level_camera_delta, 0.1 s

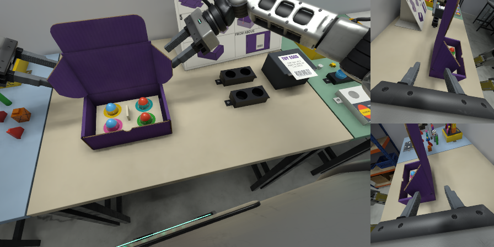R -37 318 427, -80 57 -20, -24 1 97, 60. L -336 318 354, 80 57 20, 24 0 -97, 60. Base. Head -17 57. Camera 476, 0 84 54, 100 0 0

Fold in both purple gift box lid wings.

R476499485501500500500 L528500498500500500500 B500500500
